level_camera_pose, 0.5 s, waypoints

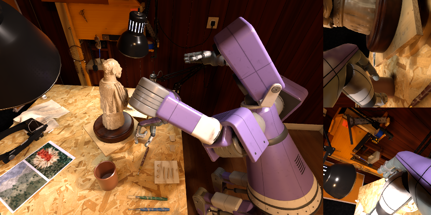R 147 338 777, -99 9 -14, -10 32 94, 96, tips 15 -12 123, 21 106 124, 4 106 125, -13 107 122. L -69 624 483, -26 71 -65, 96 15 -22, 17, tips 15 -24 124, 15 -69 125, 6 -44 75, -10 -40 66. Camera 1550, 2 65 76, 100 -4 0
R537584444401509486490532594096t500500500i500500500m500500500r500500500 L483656371474571435596515478017t500500500i500500500m500500500r500500500

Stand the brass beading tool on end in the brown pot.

R537584444401509486489532594096 L486669371482572433597500475017t500500501i499500499
